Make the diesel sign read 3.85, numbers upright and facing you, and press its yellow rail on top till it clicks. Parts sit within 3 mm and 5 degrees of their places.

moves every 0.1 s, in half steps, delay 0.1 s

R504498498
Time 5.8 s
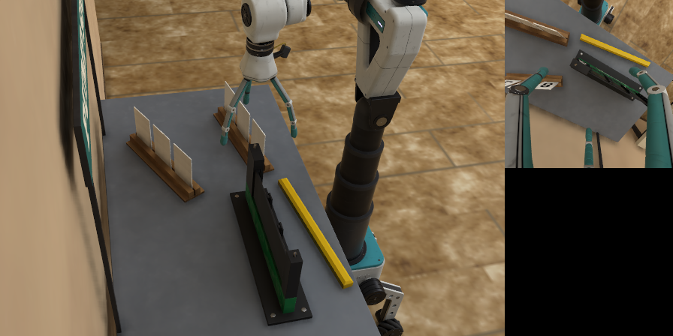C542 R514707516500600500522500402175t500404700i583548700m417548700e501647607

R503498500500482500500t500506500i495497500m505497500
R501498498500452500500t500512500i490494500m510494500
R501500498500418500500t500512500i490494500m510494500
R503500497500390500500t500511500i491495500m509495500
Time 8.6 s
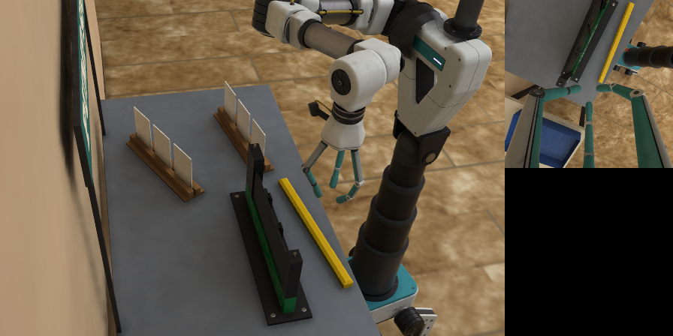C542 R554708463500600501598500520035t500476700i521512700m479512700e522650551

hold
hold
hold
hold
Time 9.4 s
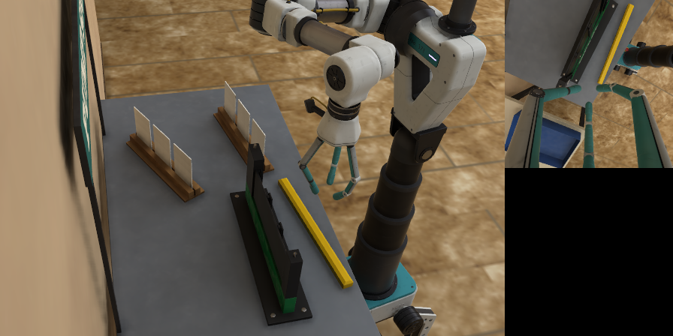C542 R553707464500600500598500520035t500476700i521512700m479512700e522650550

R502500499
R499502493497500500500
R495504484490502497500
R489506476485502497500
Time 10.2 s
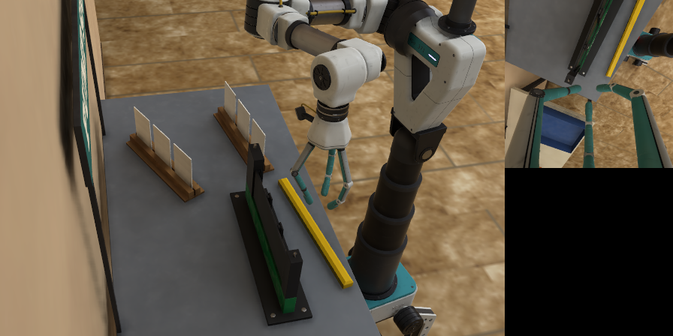C542 R549709457503599485598499517035t500476700i521512700m479512700e519655553

R451508442457506494500
R444504440451506493500
R437500440445506495500
R432494444442506498500e469574573
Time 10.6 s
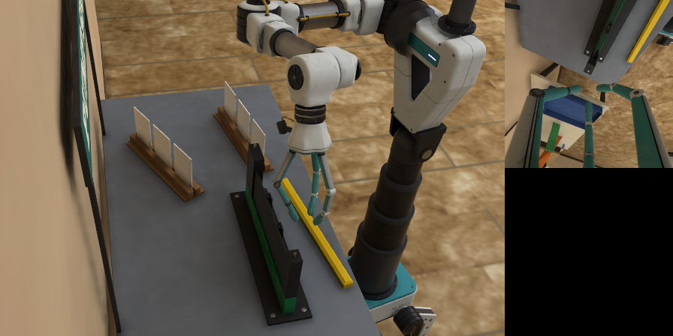C542 R540710446507591460599499514036t500476700i521512700m479512700e514664560

R426486452437504501500e473578575
R423478461434502504500e476582586
R423470474431502506500e483594591
R427466492431500509500e489598598
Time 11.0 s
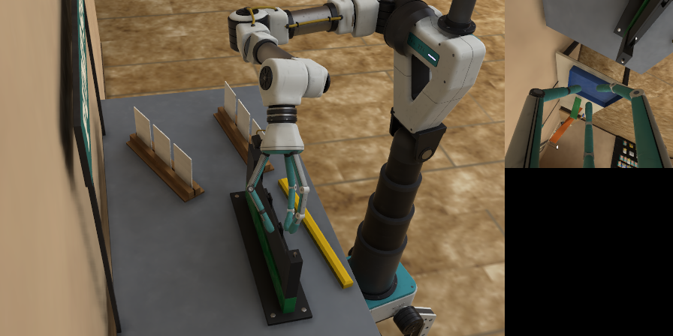C542 R528707436505574433599503511036t500476700i521512700m479512700e510676572

R437460504430496518500e496592598
R456454509432490526500e501578588
R484450500436480538500e504556566
R522448480441470552500e504532530
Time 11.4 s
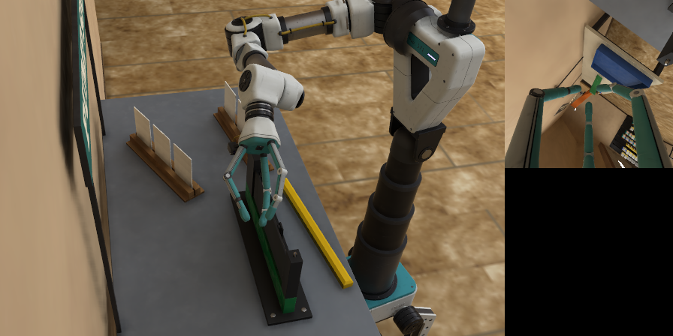C542 R515697434502538407598520510036t500476700i521512700m479512700e508691588

R560454457447460565500e501500494
R590462443451454577500e498476466
R598472450455450582500
R573486476462452581500
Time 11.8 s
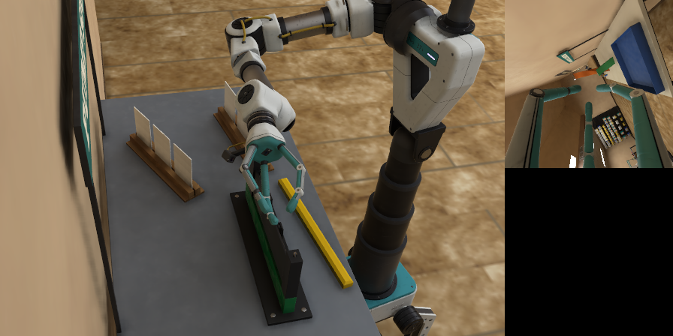C542 R525688427515511402578560519036t500476700i521512700m479512700e509693589

R516496513471458569500e492452499
R450506550485470555500e488452530
R403524580504478543500e489460557
R374546602519486536500e490462567
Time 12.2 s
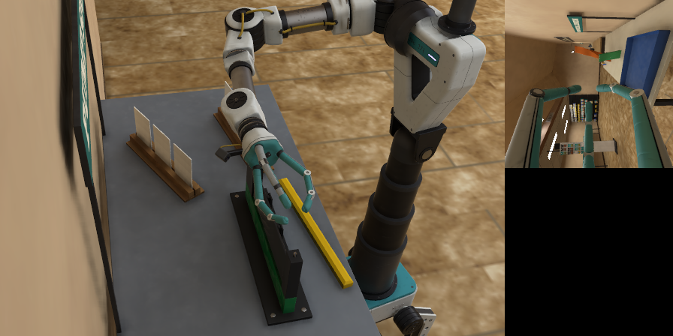C542 R527687430534506406543588521036t500476700i521512700m479512700e507685588

R363570617532492531500e492466570
R353590630544498526500e494464566
R347608645556504522500e498468565
R340616663565510520500e501470563
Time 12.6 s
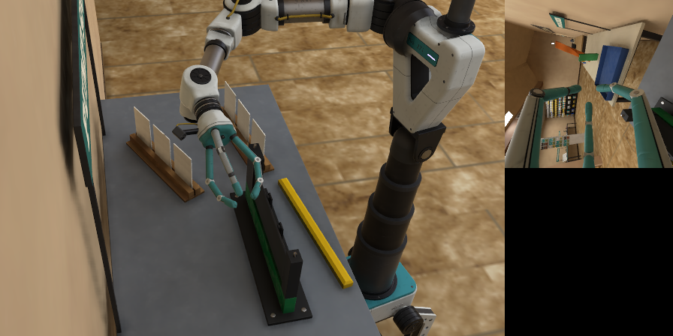C542 R503701451535530411525588540036t500476700i521512700m479512700e506679600

R338620682569518516500e502474560
R338614701574526513500e504474556
R343606714573532508500e505476555
R352594725573538506500e508472552
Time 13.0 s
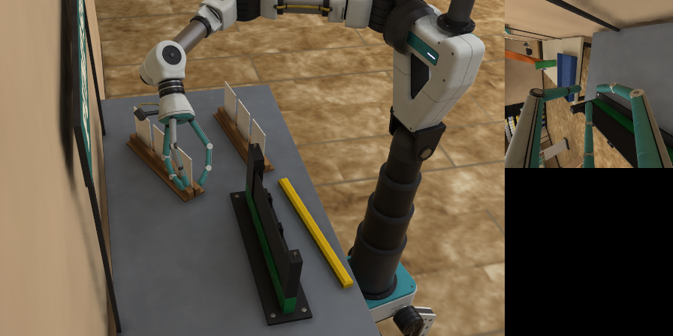C542 R474724484521565427525568569036t500476700i521512700m479512700e507674612

R365580732571542502500e505478545
R379562734567544501500e508478542
R398546729563546499500e507484535
R418534718557544498500e505486532
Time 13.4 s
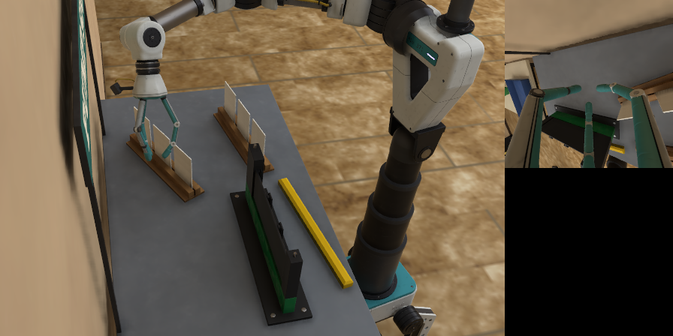C542 R452739522508587452541541581036t500476700i521512700m479512700e508670622

R434520703553544499500e507488528
R451514682547540498500e506490523
R463506659540536499500e506492521
R475502632533530499500e504496515
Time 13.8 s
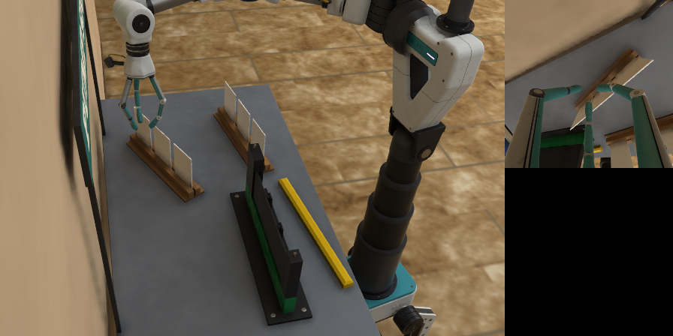C542 R437746565500599483565512575036t500476700i521512700m479512700e510668628

R484498605527526499500
R493496577520520499500
R497496548513512500500
R500496526507506499500
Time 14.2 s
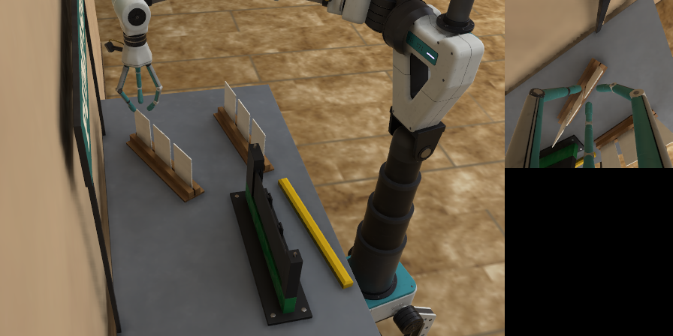C542 R434746584500600498576501565036t500476700i521512700m479512700e511667631

hold
hold
hold
hold
